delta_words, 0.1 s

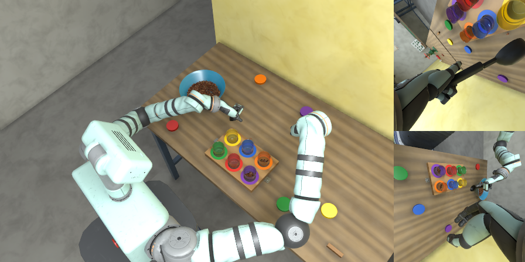R 247 964 577, 60 77 24, -74 41 53, 26, tips 13 20 104, 17 59 105, 4 59 105. L 50 1047 792, 77 23 60, -54 -27 79, 0, tips 55 -81 66, 19 -34 51, 4 -36 46. Base. Camera 1292, -11 83 54, 99 13 0

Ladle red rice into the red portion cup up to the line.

R right 0 tipaway 0 close 1t500500500m500500500 L left 39 away 66 tipnear 3 ccw 7 tipright 1t499500501i501498497m500496498 B500500500
